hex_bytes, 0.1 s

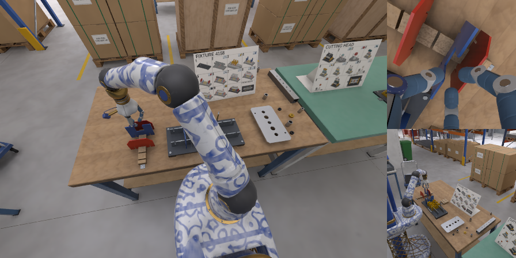R -290 573 422, 0 100 0, -17 0 99, 21, tips 0 -19 146, 16 9 146, -16 9 146. Base. Camera 714, 0 83 55, 100 0 0

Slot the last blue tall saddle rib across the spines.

8017FE814800800800DAC800800800800800800800800800800800800
